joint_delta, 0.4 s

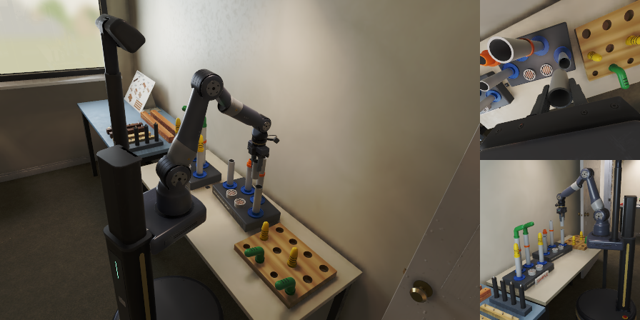R joints 18 27 93 -1 60 1, 453 -129 338, 0 -1 -100, -33 -95 1, 37. Torso joints 585. Base. Camera -616 -822 1085, 70 52 -49, 63 -77 8

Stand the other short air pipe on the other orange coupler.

R393541384506577612490 B500500500
